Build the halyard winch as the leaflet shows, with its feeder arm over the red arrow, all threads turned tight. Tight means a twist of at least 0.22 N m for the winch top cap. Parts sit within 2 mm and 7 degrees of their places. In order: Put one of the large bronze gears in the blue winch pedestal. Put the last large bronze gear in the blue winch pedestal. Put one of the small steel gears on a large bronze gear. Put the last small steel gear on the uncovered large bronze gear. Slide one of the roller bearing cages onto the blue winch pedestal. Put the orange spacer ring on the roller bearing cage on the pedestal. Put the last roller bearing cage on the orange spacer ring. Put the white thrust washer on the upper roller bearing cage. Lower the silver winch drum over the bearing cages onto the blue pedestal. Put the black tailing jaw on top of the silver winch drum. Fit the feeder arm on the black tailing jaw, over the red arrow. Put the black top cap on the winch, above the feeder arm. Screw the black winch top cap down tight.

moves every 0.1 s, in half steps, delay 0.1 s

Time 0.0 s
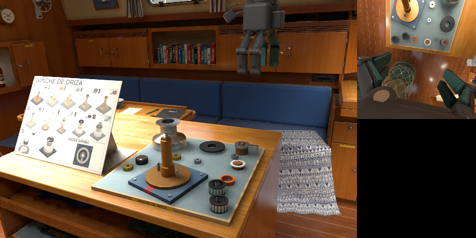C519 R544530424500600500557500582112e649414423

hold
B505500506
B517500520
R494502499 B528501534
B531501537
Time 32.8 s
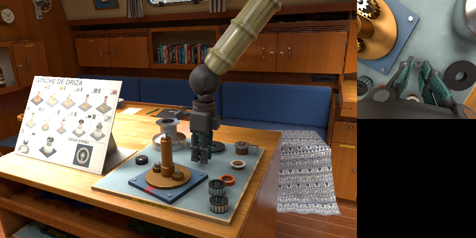C519 R509596450494600503541500591022e595451448

R465456415
R461454410
R464458416e481480454
R469468428
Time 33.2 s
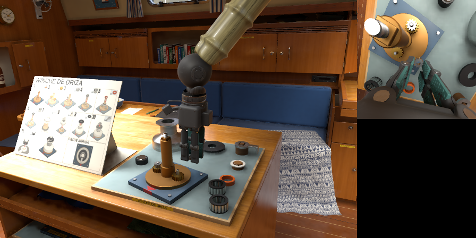C519 R501586431494600503541499591022e590445436

R476482445
R483496460
R490506475
R496510491
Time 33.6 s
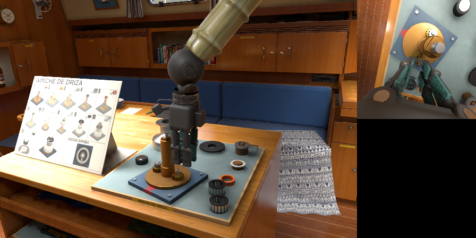C519 R497585422494600503541500591022e587444430

R500508500
hold
hold
hold
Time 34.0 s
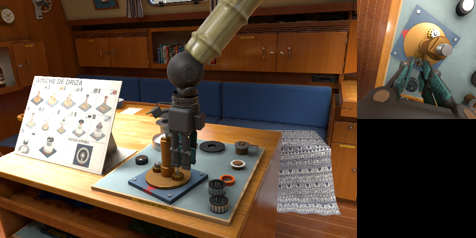C519 R497586422494600503541500591022e586445430

hold
hold
R497510501
R494520504
R494522504
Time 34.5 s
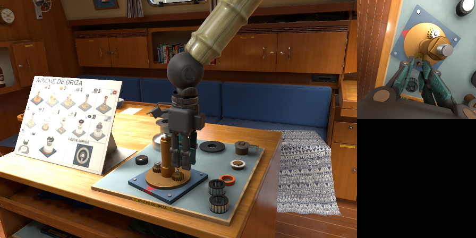C519 R497586422494600503541500591022e586445430

R497516501
R501512498
R501514498
R498516499
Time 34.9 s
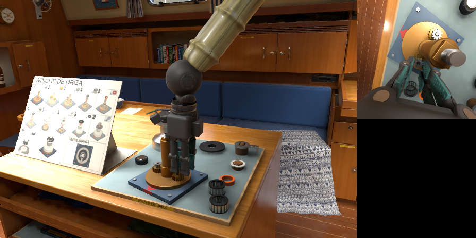C519 R496590422494600503541500591022e584448430

R500516500
hold
R501502498
hold
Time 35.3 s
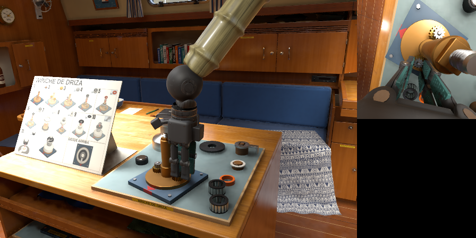C519 R496593422494600503541500591022e582449430

hold
R500502500500500500510
R500502500500500500507
hold
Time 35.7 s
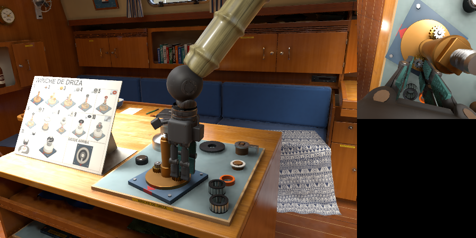C519 R496593422494600503541500591032e582449430

hold
hold
hold
R502482496500496500500
R507466490500486500528e522484514
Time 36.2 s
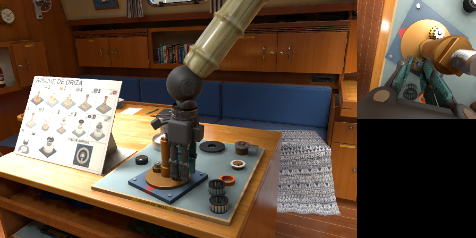C519 R496593422494600503541500591029e582449430

R524464472500462500500e531484527
R537476454499438497500
R542486449500424496500
R542494449500420496500
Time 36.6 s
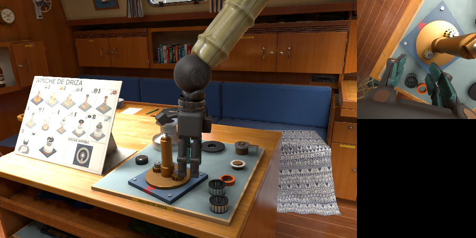C519 R503587414495600501499499600057e589446436

R539498450500420496500e521514538
R541500451500420496500e515520537
R541506451500420496500e509518527
R540512453502426496500e502516519
